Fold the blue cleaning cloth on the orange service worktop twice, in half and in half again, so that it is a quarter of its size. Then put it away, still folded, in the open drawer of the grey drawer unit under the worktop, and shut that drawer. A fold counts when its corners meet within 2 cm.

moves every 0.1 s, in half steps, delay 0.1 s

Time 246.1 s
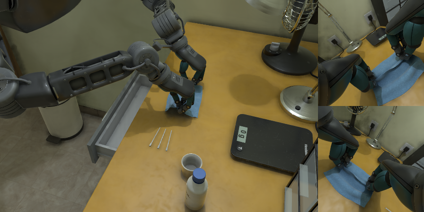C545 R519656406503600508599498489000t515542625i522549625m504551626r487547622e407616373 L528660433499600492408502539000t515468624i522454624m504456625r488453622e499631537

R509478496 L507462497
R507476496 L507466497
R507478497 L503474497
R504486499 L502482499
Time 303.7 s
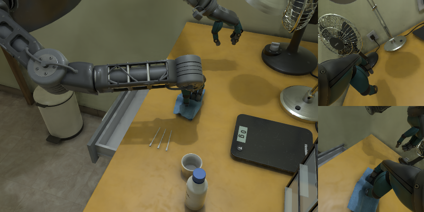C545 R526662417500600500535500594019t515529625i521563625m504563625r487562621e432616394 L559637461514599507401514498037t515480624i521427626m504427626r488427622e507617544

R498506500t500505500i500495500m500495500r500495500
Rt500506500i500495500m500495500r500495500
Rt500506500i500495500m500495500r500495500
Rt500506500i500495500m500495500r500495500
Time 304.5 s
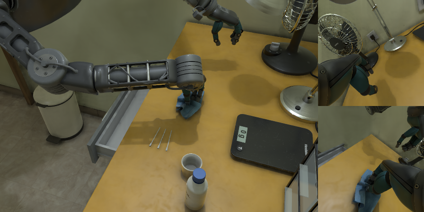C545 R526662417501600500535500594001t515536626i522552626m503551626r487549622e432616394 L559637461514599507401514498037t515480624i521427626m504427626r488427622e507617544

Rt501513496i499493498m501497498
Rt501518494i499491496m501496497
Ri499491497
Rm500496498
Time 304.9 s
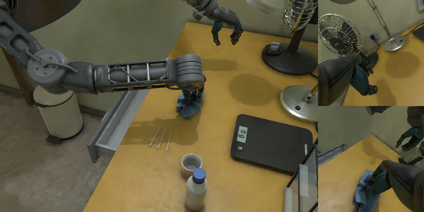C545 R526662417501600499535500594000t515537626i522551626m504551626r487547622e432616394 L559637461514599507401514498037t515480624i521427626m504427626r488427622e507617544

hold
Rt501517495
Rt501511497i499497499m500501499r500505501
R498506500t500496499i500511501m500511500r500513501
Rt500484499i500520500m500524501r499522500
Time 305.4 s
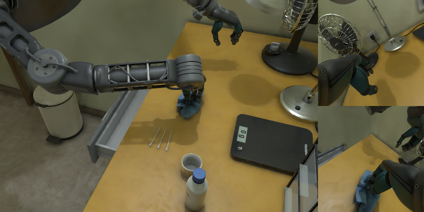C545 R526662417500600499535500594000t515537626i521552626m504553626r487550622e432616394 L559637461514599507401514498037t515480624i521427626m504427626r488427622e507617544

Rt500480499i500523499m500520500r500522500
Rt500481499i500521498m500515499r501513499
Rt500491499i500515498m500510499r501508499
Rt500497500i500509499
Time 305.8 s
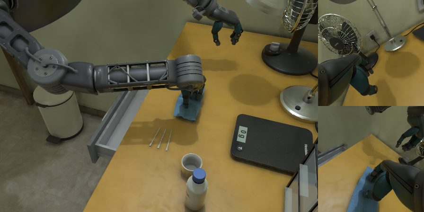C545 R526662417500600500535500594039t515519624i521573625m504573625r487572622e432616394 L559637461514599507401514498037t515480624i521427626m504427626r488427622e507617544

Rm500505500
Rt501501501i500502501m500505501
Rt501508499i500496501m500500501r500499500
Rt501517497i500490500m500495500
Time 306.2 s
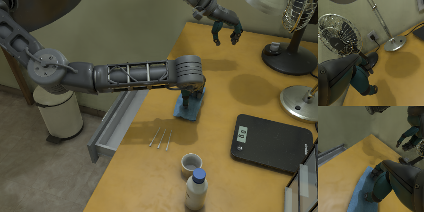C545 R526662417500600499535500594048t515517624i521582624m504579624r488575621e432616394 L559637461514599507401514498037t515480624i521427626m504427626r488427622e507617544

Rt502524494i500485499m500492499
Rm500493499r500498500
Rt501507499m500495500r500496500
Rt499497502i500499500r500494500
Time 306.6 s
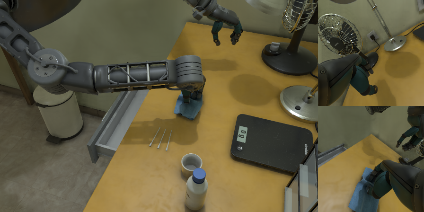C545 R526662417500600500535500594016t516540620i521569624m504572624r488574621e432616394 L559637461514599507401514498037t515480624i521427626m504427626r488427622e507617544

Rt499493504i500502501
Rt499493503m500499501r500496500
Rt499495502
Rr500497500
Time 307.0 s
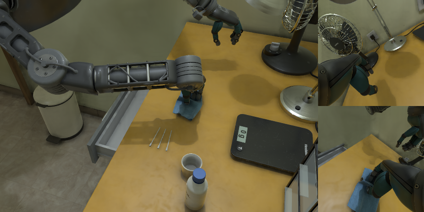C545 R526662417500600500535500594019t516535623i521568624m504570624r488568621e432616394 L559637461514599507401514498037t515480624i521427626m504427626r488427622e507617544

Rm500499500
Rt500498500r500499500
R498502500t500493501i500504501m500503501r500505501
Rt500485501i500509501m500508501r500511501
Rt500483501i500510501m500510501r500513500
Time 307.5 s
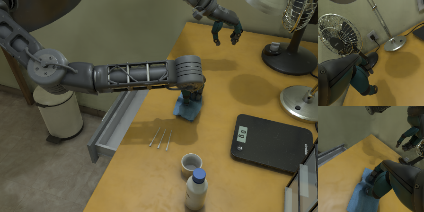C545 R526662417500600500535500594026t515529624i521570625m504570625r488568622e432616394 L559637461514599507401514498037t515480624i521427626m504427626r488427622e507617544

R500502502t500486500i500509500m500510500
Rt500490500i500507500m500508500
Rt500493500m500506500r500502500
Rt500497500
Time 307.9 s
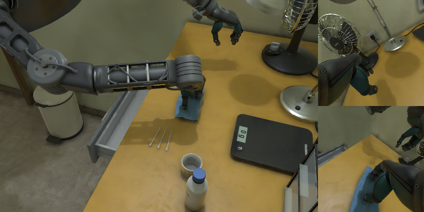C545 R526662417500600500535500594052t515513624i521580625m504580625r488579622e432616394 L559637461514599507401514498037t515480624i521427626m504427626r488427622e507617544

hold
Rt500504500i500499500m500501500r500496500
Rt501511500i500495500m500498500
Rt501517498i500492499m500496500
Rt501517498i500491499m500495500r500498500
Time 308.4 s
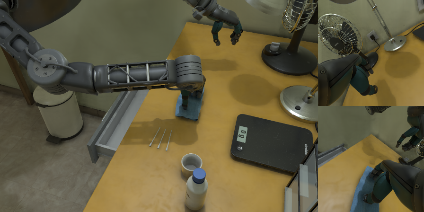C545 R526662417500600500535500594051t515515624i521580625m504581625r488577622e432616394 L559637461514599507401514498037t515480624i521427626m504427626r488427622e507617544

Rt500509499m500495500r500496500
Rt500501500i500497500m500495500r500495500
Ri500498500m500496500r500494500
Rt499497500
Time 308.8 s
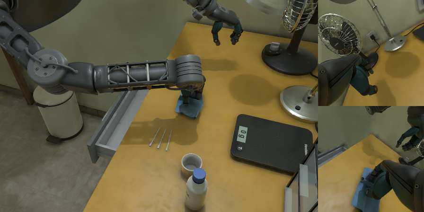C545 R526662417500600500535500594029t516529623i521572625m504574625r488572622e432616394 L559637461514599507401514498037t515480624i521427626m504427626r488427622e507617544

Rt499498501r500497500
hold
Rm500499500
R500500500
R500492500t500498500i500501500r500501500
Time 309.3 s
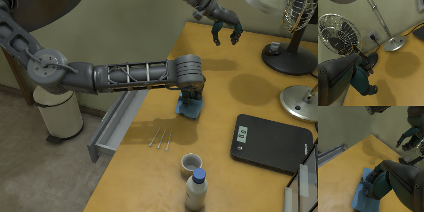C545 R526662417500600500535500594030t515527624i521571625m504572625r488568622e432616394 L559637461514599507401514498037t515480624i521427626m504427626r488427622e507617544

R500484500t500495501i500502501m500501501r500504500
R502472499t500494501r500506500
R504466499500498500500e507478497
R511468496500494500500i500501500
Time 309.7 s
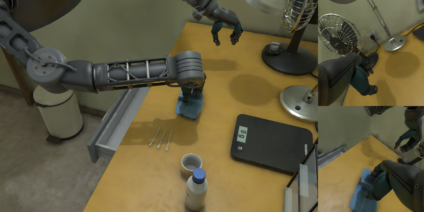C545 R526658417500600500535500594036t515522625i521573625m504573625r488573622e432615393 L559637461514599507401514498037t515480624i521427626m504427626r488427622e507617544

R517476496500492500500
R522480495502490500500
R522482495500490500500
R518486494500492500500
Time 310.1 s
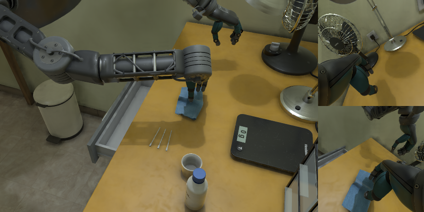C545 R529653416500600500529500596038t515521625i521573625m504573626r488574622e437609397 L559637461514599507401514498037t515480624i521427626m504427626r488427622e507617544

R513492497
R505496497500498500500
hold
hold
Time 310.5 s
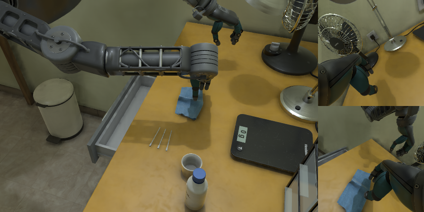C545 R532652416500600500526500597038t515521625i521573625m504573626r488574622e441605402 L559637461514599507401514498037t515480624i521427626m504427626r488427622e507617544

hold
R502510500498498500500
R502518500499496498500
R503530503499494494500
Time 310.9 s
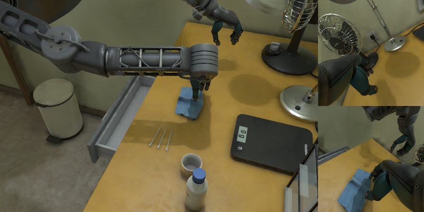C545 R532653415500600499525501597038t515521625i521573625m504573626r488574622e441605403 L559637461514599507401514498037t515480624i521427626m504427626r488427622e507617544

R504536501498492491500
R502538500
R502532500499498498500
R502524500
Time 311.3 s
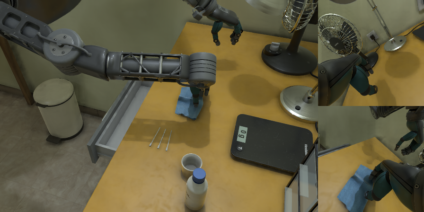C545 R532660416505600499521500598038t515521625i521573625m504573626r488574622e441608404 L559637461514599507401514498037t515480624i521427626m504427626r488427622e507617544

R500516500
hold
hold
Rt500507500i500495500m500495500r500495500
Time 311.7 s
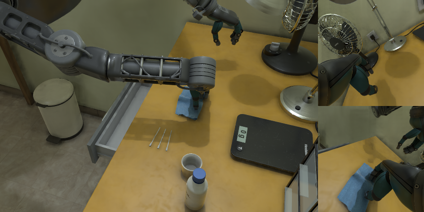C545 R533662416505600498521500598037t515521625i521573625m504573625r488574622e441609405 L559637461514599507401514498037t515480624i521427626m504427626r488427622e507617544

R500506500
Ri500495500m500495500r500495500
Rt500506499i500495500m500495500r500495500
Rt500506500i500495500m500495500r500495500
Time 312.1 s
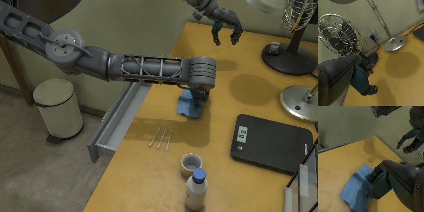C545 R533662416505600498521500598027t515526625i521568625m504567625r488569622e442609405 L559637461514599507401514498037t515480624i521427626m504427626r488427622e507617544

Ri500495500m500495500r500495500
Rt500504500i500495500m500495500r500495500
Rt500506500i500495500m500495500r500495500
Ri500495500m500495500r500495500
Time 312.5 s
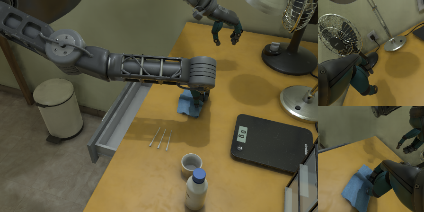C545 R533662416505600498521500598015t515532625i521562625m504561625r488562622e442609405 L559637461514599507401514498037t515480624i521427626m504427626r488427622e507617544

Rt500506500i500495500m500495500r500494500
Rt500507499i500495500m500495500r500494500
Ri500494500m500494500r500494500
Rt500506500i500494500m500494500r500494500
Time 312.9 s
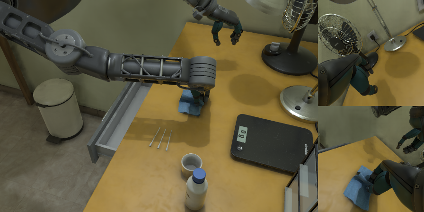C545 R533662416505600498521500598003t515538625i521557626m504555626r488555622e442609405 L559637461514599507401514498037t515480624i521427626m504427626r488427622e507617544

Rt500506500i500494500m500494500r500494500
Ri500493498m500493499r500495500
Rt500506498i500495498m500497498
Rt501512496i499492497m501495497
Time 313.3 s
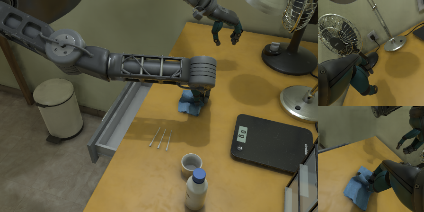C545 R533662416505600499521500598000t515537626i521553626m503552627r488548622e442609405 L559637461514599507401514498037t515480624i521427626m504427626r488427622e507617544

R497508497t501517495i499490497m501494497
Rt501517494
hold
hold
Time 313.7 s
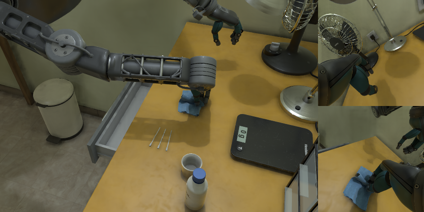C545 R533662416505600499521500598000t515537626i521552626m504552626r488547622e442609405 L559637461514599507401514498037t515480624i521427626m504427626r488427622e507617544

R496504499
R496500499
R496498499
R498496500
hold
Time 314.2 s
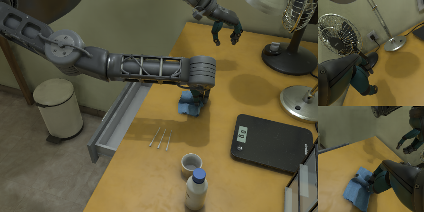C545 R533662416505600498521501598000t515537626i521552626m504551626r488547622e441609405 L559637461514599507401514498037t515480624i521427626m504427626r488427622e507617544

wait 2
Rt501515496i499494498m500497498r500502500
Rt500504498i500506501m500506499r499511501
Rt500491499i500514500m500516499r499519500
Rt500485499i500517500r500520500
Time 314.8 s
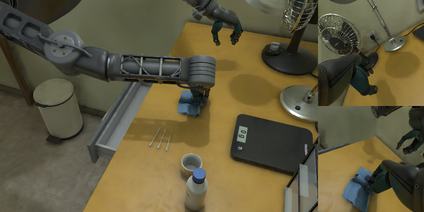C545 R533661416505600498521501598000t515538626i521553626m504553626r487551622e441609404 L559637461514599507401514498037t515480624i521427626m504427626r488427622e507617544

Rt500485499i500515499m500513500
Ri500508499r501506499
Rt500498500
hold
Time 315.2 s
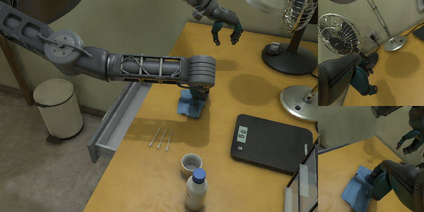C545 R533661416505600498521501598032t515523624i521570626m504570625r488570622e441609404 L559637461514599507401514498037t515480624i521427626m504427626r488427622e507617544

hold
hold
R500496500
R498490500
R498482500
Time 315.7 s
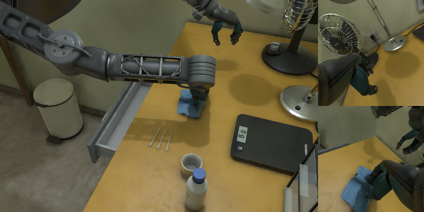C545 R532660416505600498521501598032t515524625i521570626m504571625r488571621e441609404 L559637461514599507401514498037t515480624i521427626m504427626r488427622e507617544

R496476501
R491474504
R483480504501500504500
R479488503503502505500
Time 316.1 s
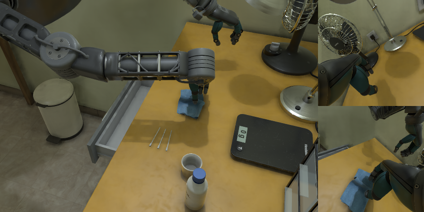C545 R531656416505600498521501598032t515524625i521570626m504571625r488571621e440609401 L559637461514599507401514498037t515480624i521427626m504427626r488427622e507617544

R481494504503502505500
R485498503501502504500
hold
hold
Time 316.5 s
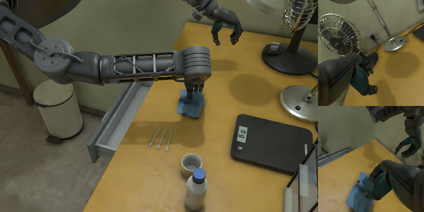C545 R527655417501600499523500597032t515524625i521570626m504571625r488571621e436611397 L559637461514599507401514498037t515480624i521427626m504427626r488427622e507617544

hold
R504500499500498498500
R509504498
R515508497499496496500
R519512498499494496500
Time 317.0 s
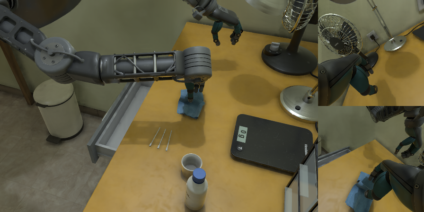C545 R528655417502600500522500598032t515524625i521570626m504571625r488571621e437610398 L559637461514599507401514498037t515480624i521427626m504427626r488427622e507617544

R517516498499494496500
R513520499499496498500
R507524497
R502524500
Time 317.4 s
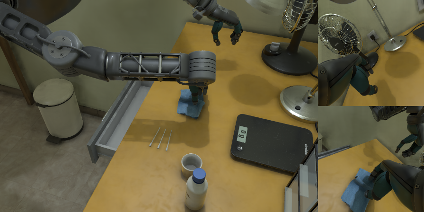C545 R532658416505600499518500598032t515524625i521570626m504571625r488571621e441608404 L559637461514599507401514498037t515480624i521427626m504427626r488427622e507617544

R500520500
R500514500
hold
hold
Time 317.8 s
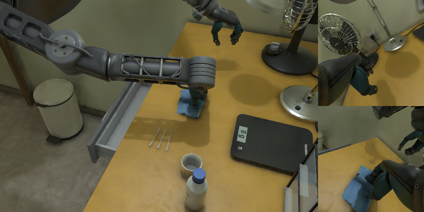C545 R532662416505600499518500598032t515524625i521570626m504571625r488571621e442609405 L559637461514599507401514498037t515480624i521427626m504427626r488427622e507617544

hold
Rt500507500i500495500m500495500r500496500
hold
R498506500i500494500m500495500r500496500
Rt500505500i500494500m500495500r500496500
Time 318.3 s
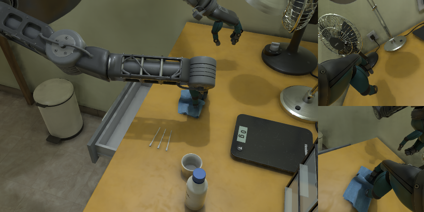C545 R532662416505600499518500598024t515528625i521567626m504567626r488568621e442609405 L559637461514599507401514498037t515480624i521427626m504427626r488427622e507617544

R498506500500498500500t500505500i500494500m500495500r500496500
Rt500505500i500494500m500494500r500496500
R498506500500500500500t500506500i500494500m500494500r500496500
R498506500t500506500i500494500m500494500r500496500
